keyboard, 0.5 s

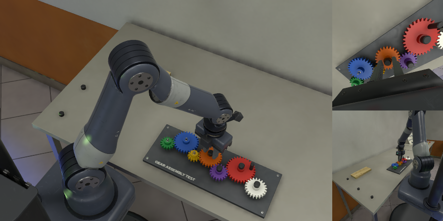R 145 1111 715, 0 100 0, 72 0 -70, 27. Base. Camera 1177, 0 78 62, 100 0 0

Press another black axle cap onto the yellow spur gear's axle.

> a1 r18 w1 z5
